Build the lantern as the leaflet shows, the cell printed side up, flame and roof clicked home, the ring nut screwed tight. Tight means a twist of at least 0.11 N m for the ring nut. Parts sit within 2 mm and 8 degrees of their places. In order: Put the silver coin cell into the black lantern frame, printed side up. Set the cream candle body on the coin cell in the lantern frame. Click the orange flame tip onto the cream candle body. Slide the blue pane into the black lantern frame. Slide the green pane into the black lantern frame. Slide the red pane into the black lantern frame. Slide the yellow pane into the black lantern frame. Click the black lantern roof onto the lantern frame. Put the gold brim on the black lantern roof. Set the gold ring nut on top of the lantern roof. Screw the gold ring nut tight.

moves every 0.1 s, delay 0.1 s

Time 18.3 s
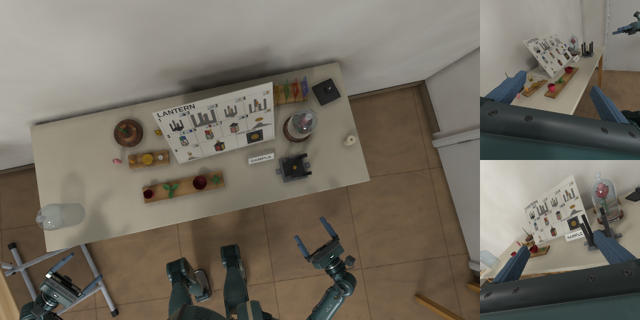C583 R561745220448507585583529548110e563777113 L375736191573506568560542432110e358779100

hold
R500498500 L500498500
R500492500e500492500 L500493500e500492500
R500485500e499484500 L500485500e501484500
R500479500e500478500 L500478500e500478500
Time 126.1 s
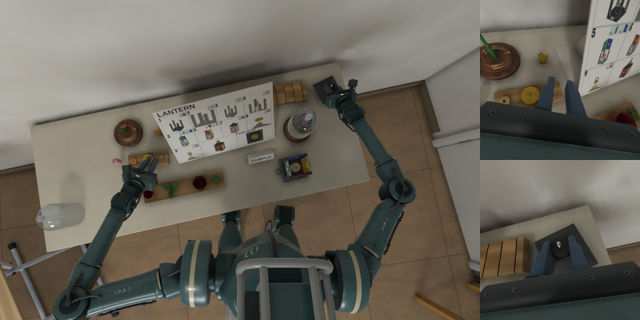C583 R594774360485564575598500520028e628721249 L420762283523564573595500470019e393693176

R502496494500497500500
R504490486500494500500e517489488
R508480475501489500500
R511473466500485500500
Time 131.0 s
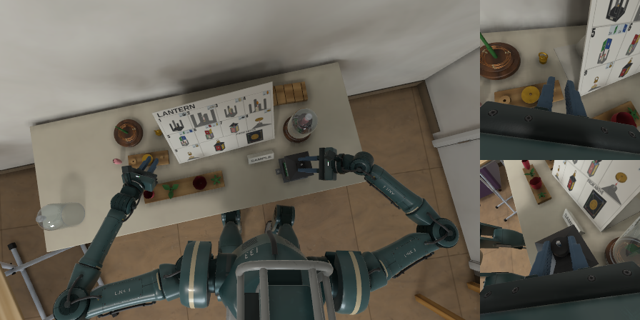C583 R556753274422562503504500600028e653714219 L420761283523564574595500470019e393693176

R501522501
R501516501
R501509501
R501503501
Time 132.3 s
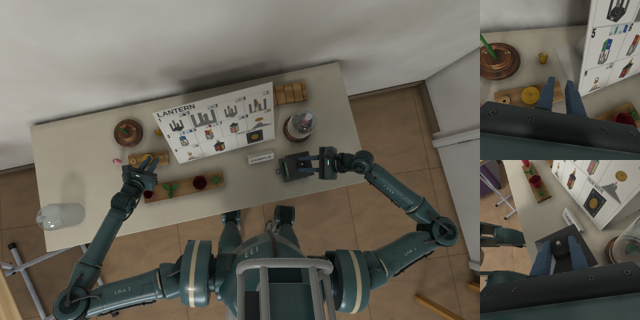C583 R556752274423564502504501600028e653714220 L420761283523564573595500470019e393692176

R500504500499500499514
R500504500
hold
hold
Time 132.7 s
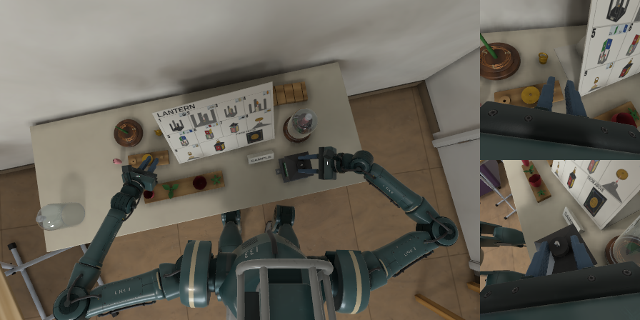C583 R556753274423564502504502600037e652714220 L420761283523564573595500470019e393692176

R501500500 L500500500500500500537
R505495500 L499501499499498500500
R510488500 L497502498498495500500
R516480501501502500500 L494504496497490500500
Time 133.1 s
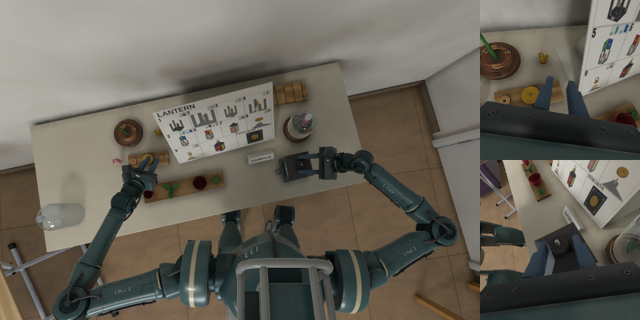C583 R557753274424565501504502600042e653714220 L420762283522564573596500471029e393692176

R521477503501504500500 L490506495496486500500
R524483509500508500500 L488506495496484500500
R525491515500513500500 L487507495496483500500
R525497519500516500500 L487507495495482500500
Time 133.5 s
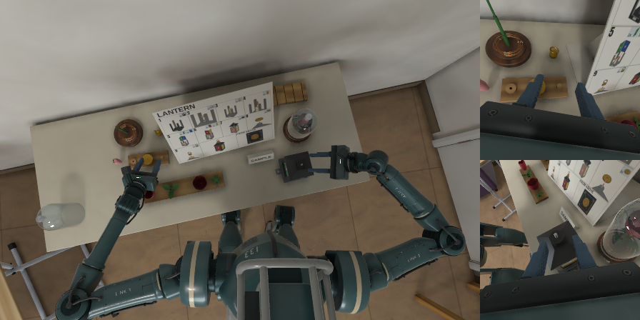C583 R565745276424565507510502599042e655711214 L416764281508568573599499489056e393696174

R525501521500518500500 L488507495495482500500
R525503522500519500500 L489507495496483500500
R525503521500519500500 L490507496497486500500
R526502521501519500500 L491510498497489499500
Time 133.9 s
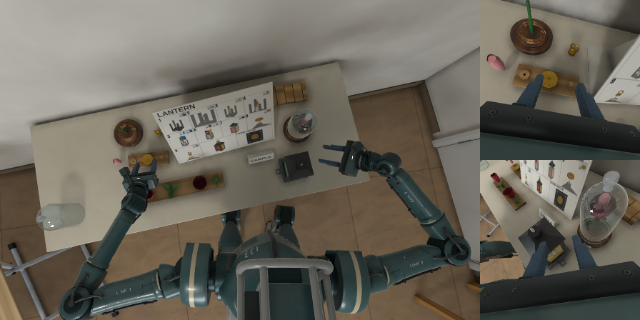C583 R574744283427565523532502595042e657710207 L411766279492572569599500512056e393700174

R526503521501519500500 L494514500498493499500
R526503521500519500500 L497514502499497500500
R526503521500519499500 L499512502
R526502520500519499500 L500507502
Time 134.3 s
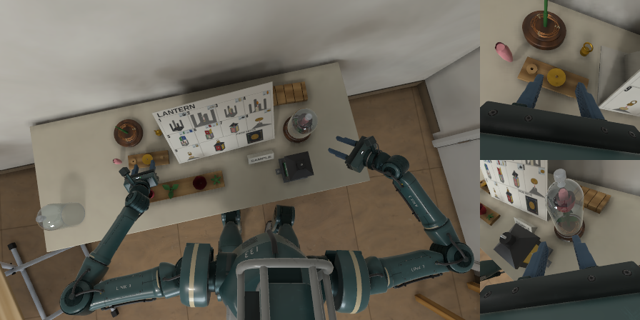C583 R587745293438564545560501580042e658709203 L408771279483574565597500526056e392701178

R525502519500518500500
R523502517500516500500 L500500500
R520502515501514500500
R514501510501510499500
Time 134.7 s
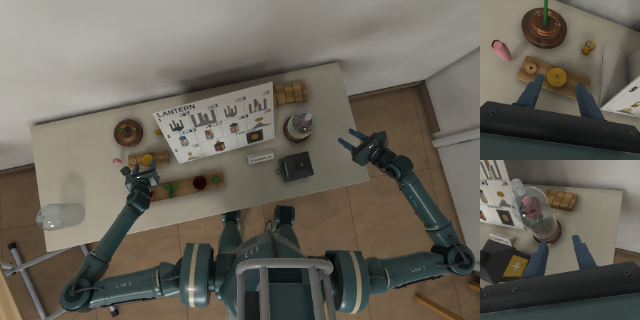C583 R597746302452564560578501562042e659709202 L408773280482574565597500526056e391702179

R508501506500506499500
R503500503
R501500501
hold
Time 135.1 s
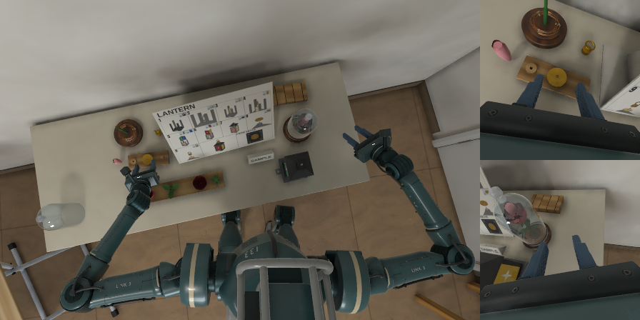C583 R601747305459564565584500554042e658709202 L408773280482574565597500526056e391702179

hold
L498506504
L496512508
L495518511
L494520511499499500500
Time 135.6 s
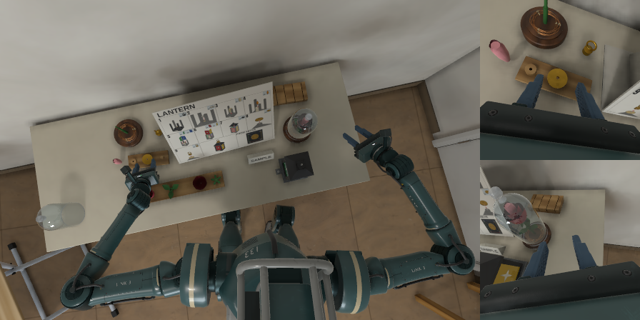C583 R601746305459564565584500554042e658709202 L407775281482574565597500526056e391703181

L495518510
L497514509
L498511506
L498509505
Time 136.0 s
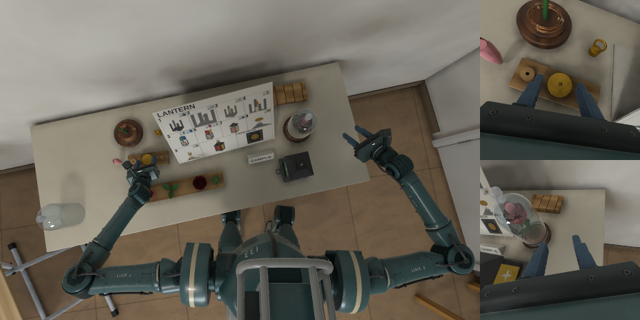C583 R601747305459564565584500554042e658709202 L405783286482575564596500527056e390705188

hold
hold
L500500500
L500500500500500500495
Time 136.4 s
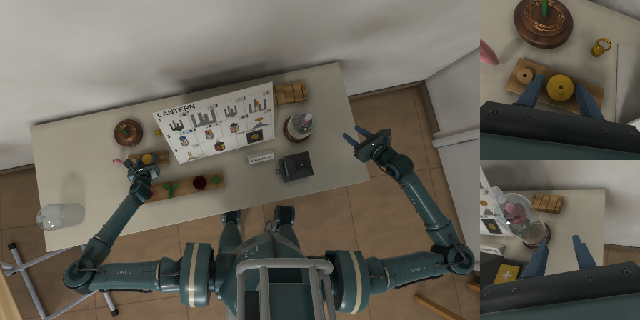C583 R601747305459564565584500554042e658709202 L405785287482575564596500527056e390706190

hold
hold
L500500500500500500495
hold
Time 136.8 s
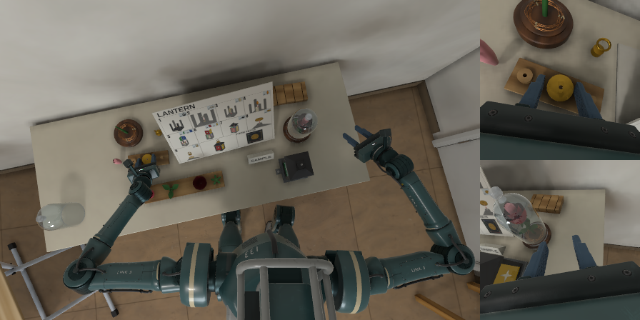C583 R601747305459564565584500554042e658709202 L405785287482575564596500527047e390706190

L500500500500500500495
hold
L500500500500500500495
hold
L500500500500500500495
L500496500
L500489500
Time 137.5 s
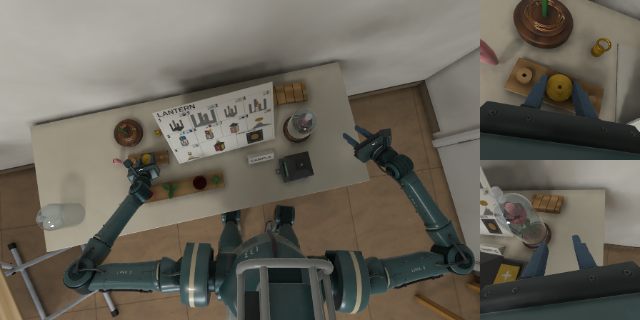C583 R601747305459564565584500554042e658709202 L405785287482575564596500527043e390706190

L500485500
L500486500
L500490500
hold
